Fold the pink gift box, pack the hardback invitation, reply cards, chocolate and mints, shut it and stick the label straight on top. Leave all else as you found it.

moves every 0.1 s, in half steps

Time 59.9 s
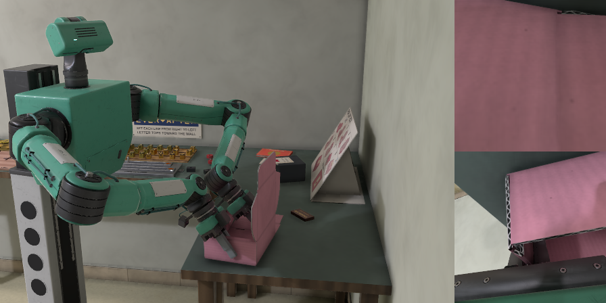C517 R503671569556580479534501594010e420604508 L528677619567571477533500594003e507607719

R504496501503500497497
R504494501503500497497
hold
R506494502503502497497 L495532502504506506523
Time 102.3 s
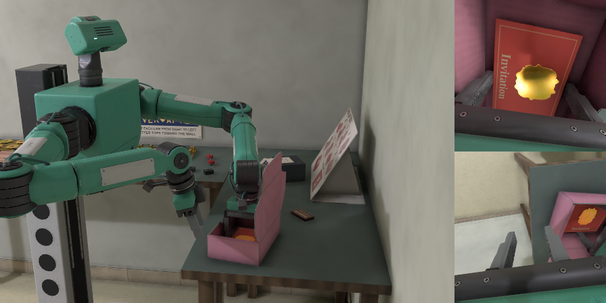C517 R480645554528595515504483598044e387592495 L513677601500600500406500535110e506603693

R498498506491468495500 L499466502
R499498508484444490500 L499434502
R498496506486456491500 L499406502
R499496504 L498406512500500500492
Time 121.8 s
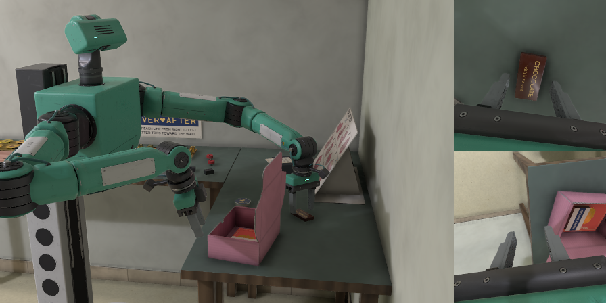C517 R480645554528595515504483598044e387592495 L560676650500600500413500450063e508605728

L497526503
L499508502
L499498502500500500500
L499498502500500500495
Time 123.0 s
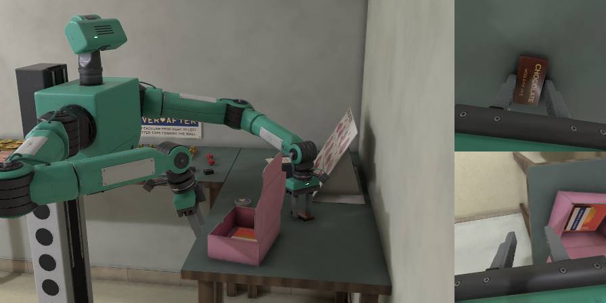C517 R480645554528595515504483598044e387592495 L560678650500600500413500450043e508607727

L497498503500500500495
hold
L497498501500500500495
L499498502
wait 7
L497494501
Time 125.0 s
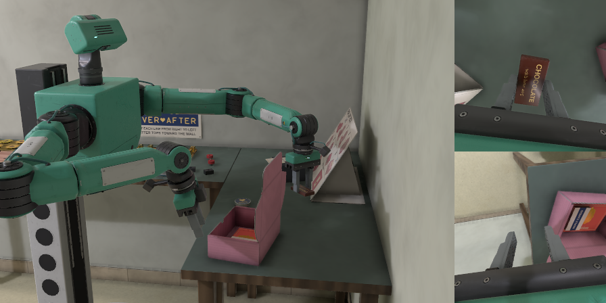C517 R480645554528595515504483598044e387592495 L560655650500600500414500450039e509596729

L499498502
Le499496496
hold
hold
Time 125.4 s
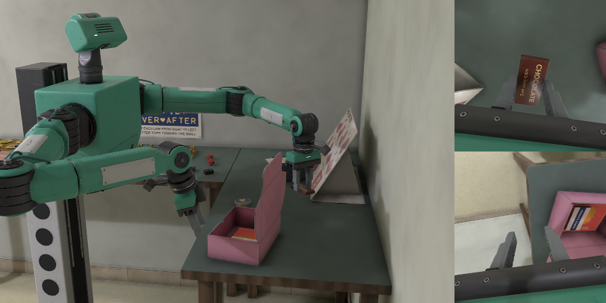C517 R480645554528595515504483598044e387591495 L560655650500600500413500450039e509595729

hold
hold
Re506514500 L486498533498510499500e497510533
L471498560498520499500
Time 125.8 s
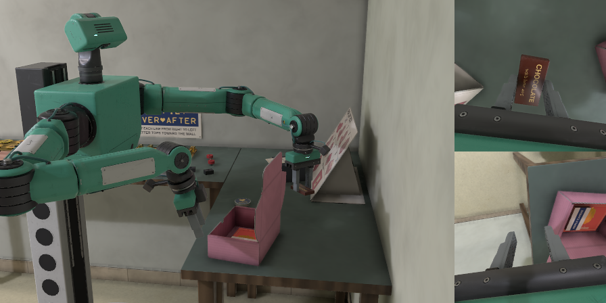C517 R480645554528595515504483598044e387592495 L559655652500600500412500452039e508596731

L443500565500524500500
L421496542500524500500
L405500516502524501500
L405500494501524503500
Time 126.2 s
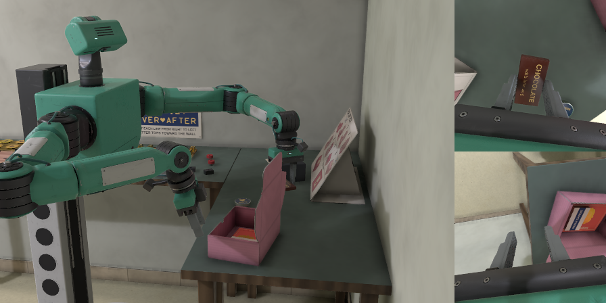C517 R480645555528595515504483598044e387593495 L545655661501600500405501468039e505596746

L406500471501526503500
L411500452499526502500
L420500432500524500500
L431500419500524500500
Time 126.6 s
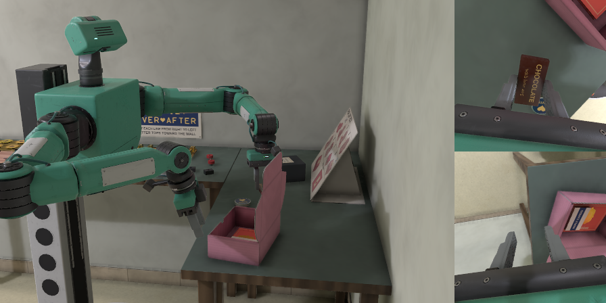C517 R480645554528595515504483598044e387593495 L527655652500600500401500485039e506597743

L446500413500524500500
L459502411499526502500
L469502407500524500500
L473502402498524499500
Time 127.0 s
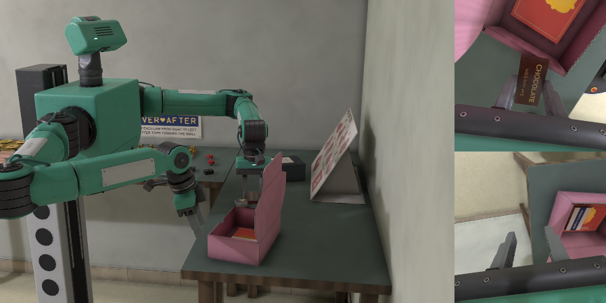C517 R480645554528595515505483598044e387593495 L518656633500600501400500503039e509598726

L476500398498524499500
L476500398498524499500
L476500398498524499500
L475502396498526499500
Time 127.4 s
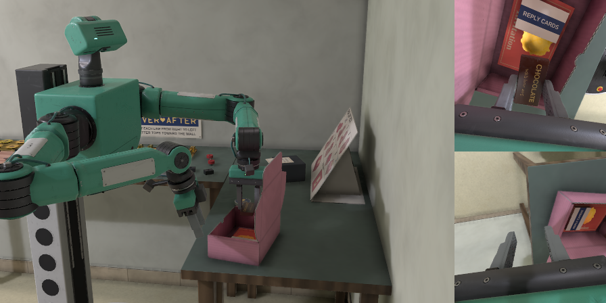C517 R480645554528595515505483598044e387593495 L513657611500600500402500521039e509599705

L477502397499526497500
L479502404499522497500
L485500440498514499500
hold
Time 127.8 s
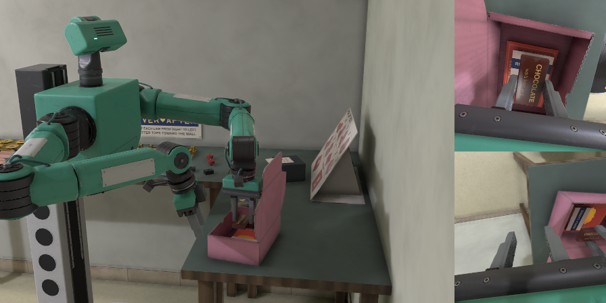C517 R480645554528595515505483598044e388593495 L509657592500600500406500535039e505599686

hold
hold
L501536504
L503570503
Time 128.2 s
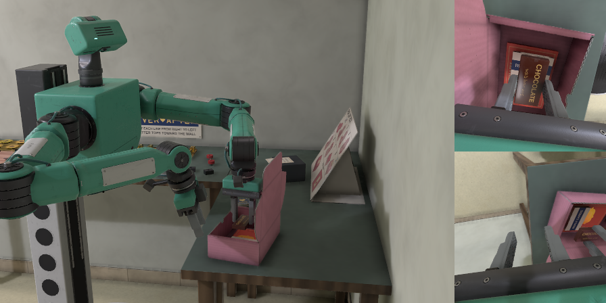C517 R480645554528595515504483598044e388593495 L509659592500600499407500536039e505600686

L502578505
L501554504
L499528504
L497506501501500498513
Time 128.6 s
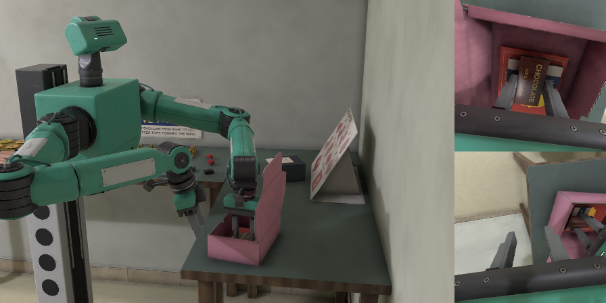C517 R480645554528595515504483598044e388593495 L510672593500600500407500536039e504607686

L497500501
hold
hold
hold
hold
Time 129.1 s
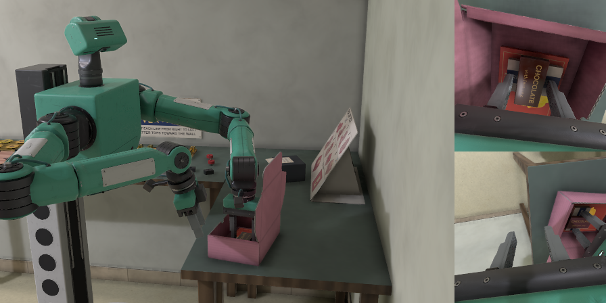C517 R480645554528595515505483598044e388593495 L510672593500600500407500536052e504607686

R501498504491470495500 L499478502
R502498507482444491500 L499454502
R502498507486454493500 L499432502
L499426510500500500532
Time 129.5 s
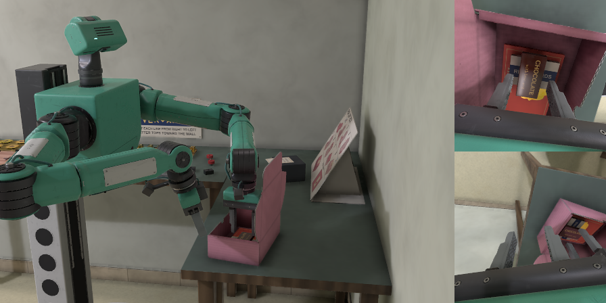C517 R481645555528595515478491597044e389593495 L510664593500600500407500536052e504602686

L499448546
L499478587
L502496609
L501496611
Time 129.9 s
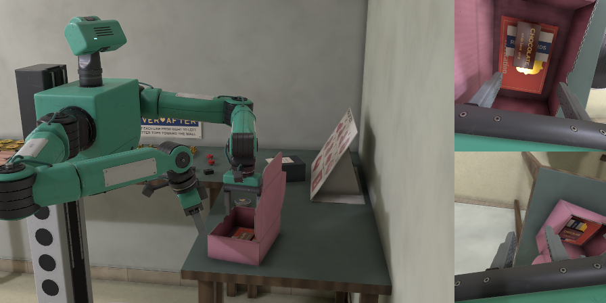C517 R481645555528595515477491597044e389593495 L510658607501600500407501536084e508599701

R497498501 L500496608
L500496608
L500498608
L500498608
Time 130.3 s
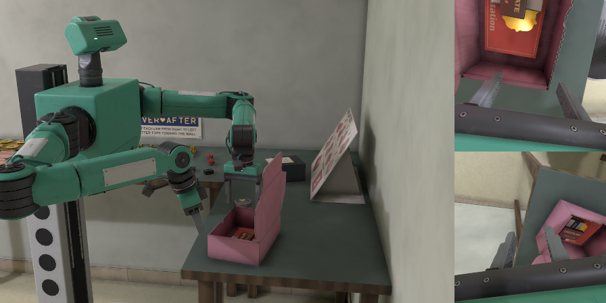C517 R481645555528595515477491597044e388593495 L511657629501600500407501536084e509599723

L501498611499498502500e486490605
L502496609e481488603
L500496608e475492601
L499498606502500501500e470498598
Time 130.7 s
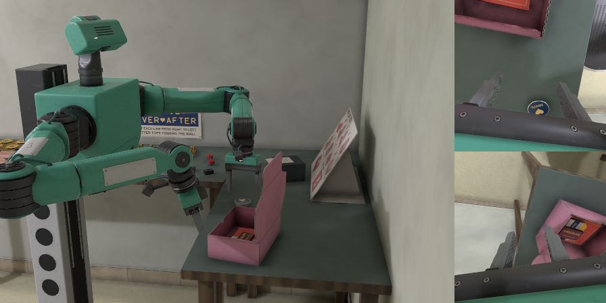C517 R481645555528595515477491597044e388593495 L511657651500600499406501535084e505597745

L501500604
L503500601
L500508591
L500518578
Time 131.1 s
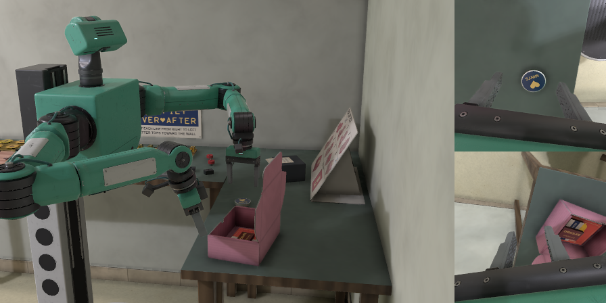C517 R481645555528595515477491597044e388593495 L512657669500600500406500535084e497597764

L500548555
L500570536
L498556516
hold
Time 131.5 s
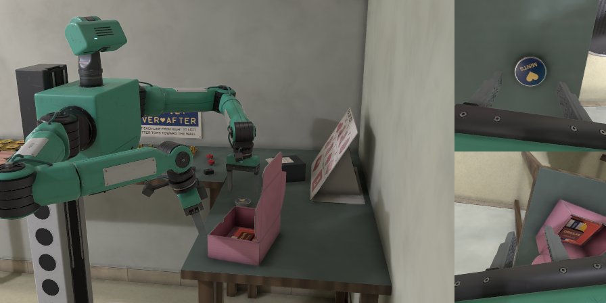C517 R481645555528595515477491597044e388593495 L512669680499600500406500535084e493602771

hold
hold
L499498502
L499502502500498500495
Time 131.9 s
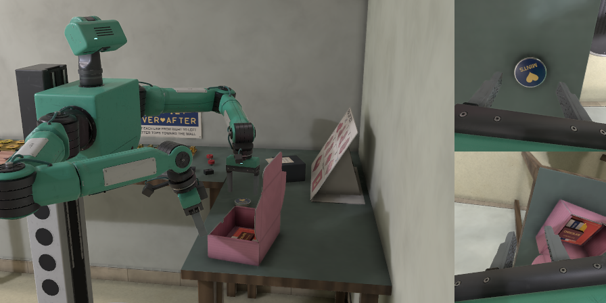C517 R481645555528595515477491597044e388593495 L512669680500600500406500535084e493602771

L497518501
L494534500
L496542499
L498536499
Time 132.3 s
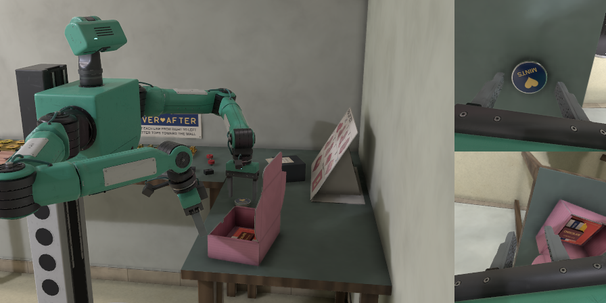C517 R481645555528595515477491597044e388593495 L512675680500600500406500534079e493605770

L497522501
hold
hold
L499498502499500497495
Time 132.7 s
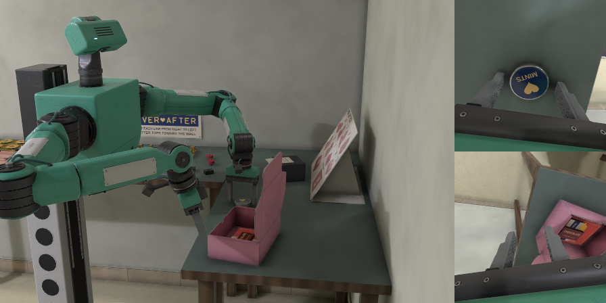C517 R481645555528595515477491597044e388593495 L512678680500600500406500534079e493606770

Le501496498
L497498501500500500495
hold
L500500500500500500495
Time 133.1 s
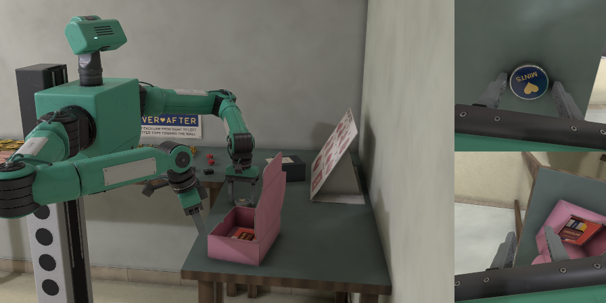C517 R481645555528595515477491597044e388593495 L511678680500600500406500534070e493605770

hold
L499498502500500500495
hold
L497498501500500500495
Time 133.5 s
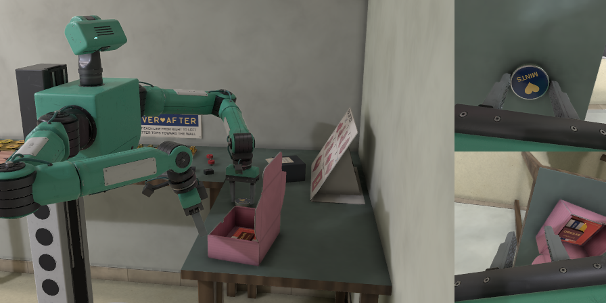C517 R481645555528595515477491597044e388593495 L512678680500600500406500534060e493606770

hold
L497500501500500500495
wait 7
L499496502
L499480502
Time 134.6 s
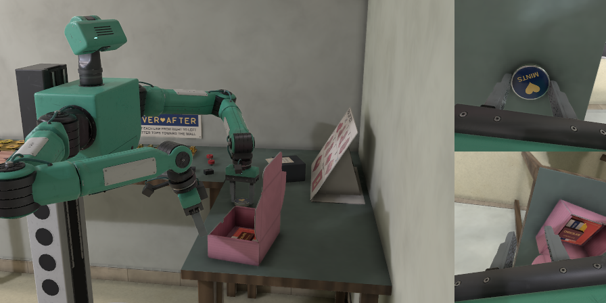C517 R481645555528595515477491597044e388593495 L512678680500600500406500534056e493606770

L499458502
L497436501
L497420501
L498412499
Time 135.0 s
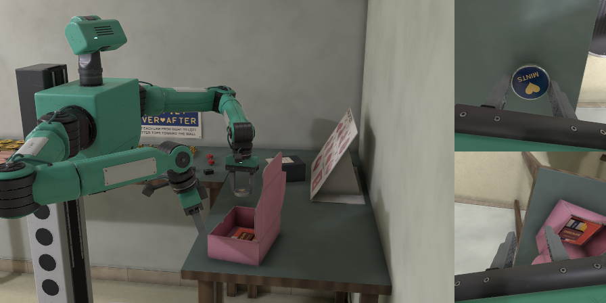C517 R481645555528595515477491597044e388593495 L512666680500600500406500534056e493601771

L497418501e503462499
L499448502e503472499
L499478502
hold
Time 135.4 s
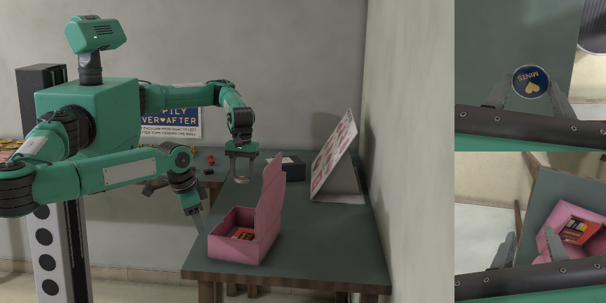C517 R481645555528595515477491597044e388593495 L512655680500600500406500534056e493595771

hold
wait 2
L497500501
L498502499
hold
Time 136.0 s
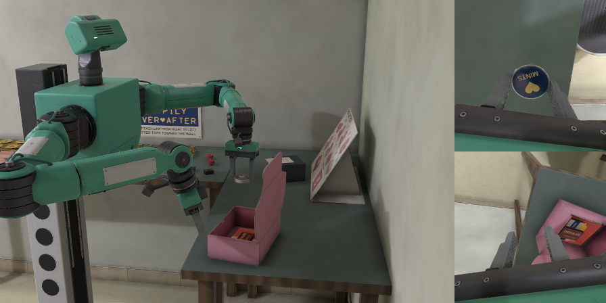C517 R481645555528595515477491597044e388593495 L512655680500600500406500534056e493595771

hold
hold
L502498458
L506500415500502500500
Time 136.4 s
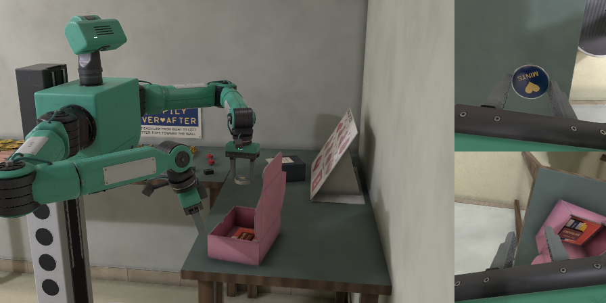C517 R481645555528595515477492597044e388593495 L512655674500600500406500534056e495596769

L508502388
L508502388
L506500392e540504393
L507500394e533498393
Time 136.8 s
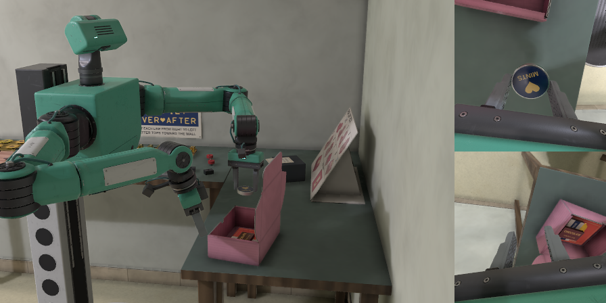C517 R481645555528595515477491597044e389593495 L514656651499600501406499535056e505597747

L507502394
L507502394
L507502394498502499500
L508502393
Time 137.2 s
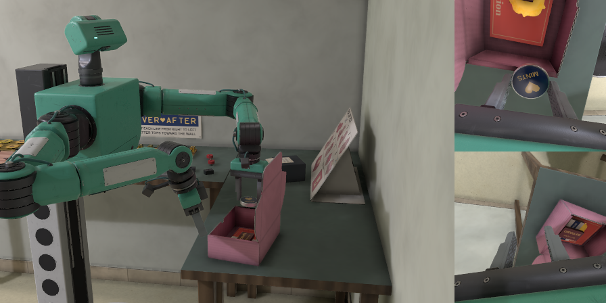C517 R481645555528595515477491597044e388593495 L516657628499600500407499536056e509597725

L508502393
L507500401
L505498438
hold
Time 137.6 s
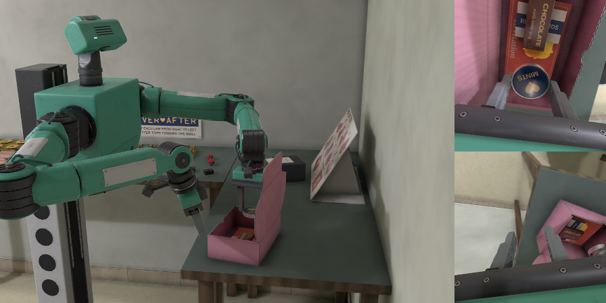C517 R481645555528595515477491597044e389593495 L517658611500600500407500536056e509598705

hold
hold
hold
hold
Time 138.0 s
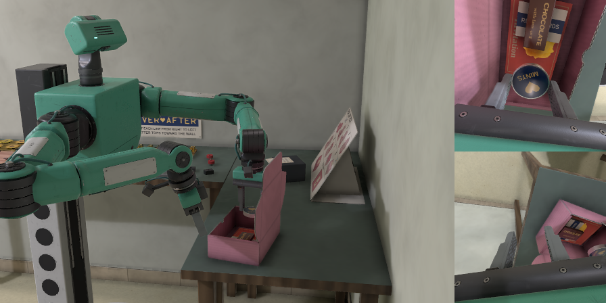C517 R481645555528595515477491597044e389593495 L517657612500600500407500536056e509598705

L497526501
L497552501
L497566503
L499562502
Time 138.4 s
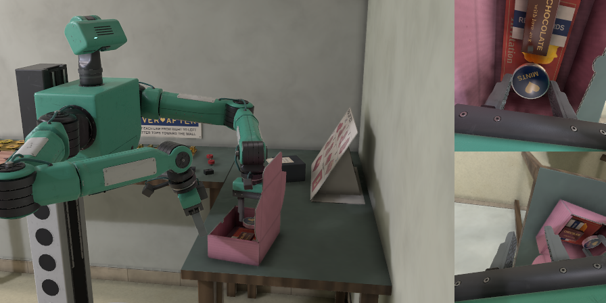C517 R481645555528595515477491597044e388593495 L517668612500600500407500536056e508603705

L499550502
L497538501
L497518503
L497506503500500500513
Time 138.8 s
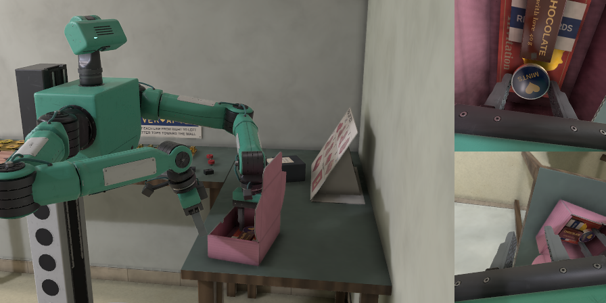C517 R481645555528595515477491597044e389593495 L517674611501600500407501536058e508607704

hold
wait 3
L499498502
hold
hold
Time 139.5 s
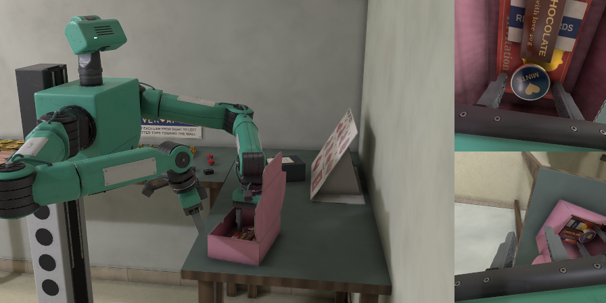C517 R481645555528595515477491597044e389593495 L517675612500600500407500536070e508607704

hold
hold
hold
L499496504
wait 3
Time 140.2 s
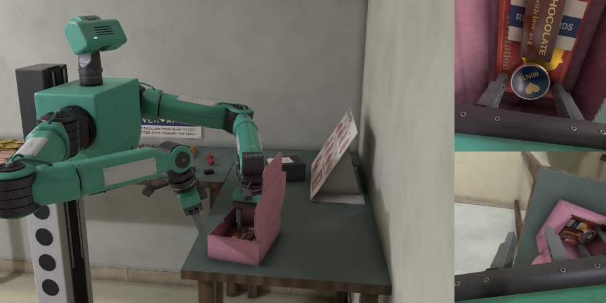C517 R481645555528595515477491597044e389593495 L517675612500600500407500536070e508607704

R508490501512518513500 L499472502
R519484500525536526500 L499446502
R527478501531546532500 L499422502
R527478501533548533500 L497416508497500501495
